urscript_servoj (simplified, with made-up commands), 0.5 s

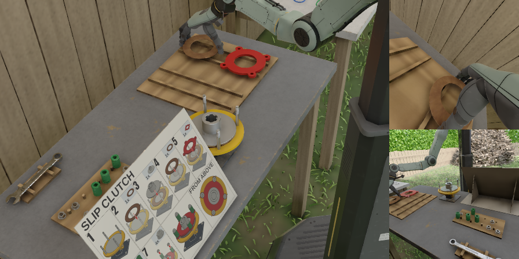R joints -32 27 66 17 -60 -29, 610 413 41, 0 0 -100, 54 84 0, 115, tips 21 -20 143, 27 132 146, 5 132 147, -16 127 145. Torso joints 736. Base. Camera -979 540 1149, 72 -3 -69, -11 -99 -6
servoj([-0.5573, 0.4799, 1.1522, 0.2995, -1.0507, -0.5144])
rq_move(0)
set_thumb([0.021, -0.020, 0.143])
set_index([0.027, 0.132, 0.146])
set_middle([0.005, 0.132, 0.147])
set_ring([-0.016, 0.127, 0.145])
set_torso([0.736])
set_base([0.000, 0.000, 0.0000])

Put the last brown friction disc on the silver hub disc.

servoj([-0.6569, 0.3192, 1.5940, 0.2084, -1.3001, -0.3358])
set_thumb([0.018, -0.011, 0.145])
set_index([0.027, 0.120, 0.150])
set_middle([0.005, 0.126, 0.148])
set_ring([-0.016, 0.126, 0.145])
set_base([0.000, 0.000, 0.0006])
